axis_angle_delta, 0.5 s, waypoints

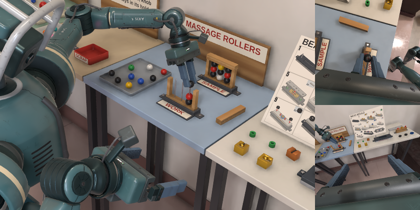R 374 -157 273, 62 66 -42, 73 -68 0, 110. L 454 458 109, 31 -27 -91, -65 -76 0, 22. Base. Camera 385 -776 820, -2 84 -55, 100 5 4

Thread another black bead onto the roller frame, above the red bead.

left position: 0.0 0.0 -2.5; gripper: 0.0
base: 0.0 0.0 0.0
